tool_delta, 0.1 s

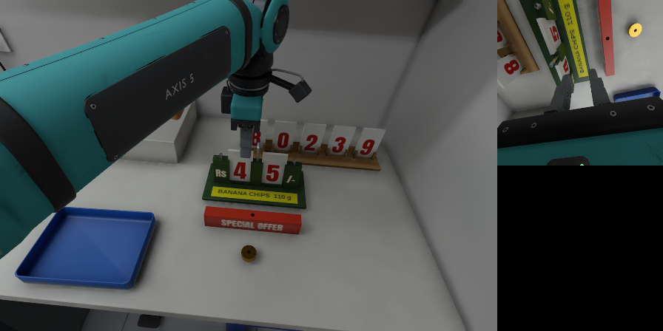R 9 333 407, 0 100 0, -8 0 -100, 28. Camera 497, 3 69 72, 100 -4 0

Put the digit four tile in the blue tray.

R487461503500500500500
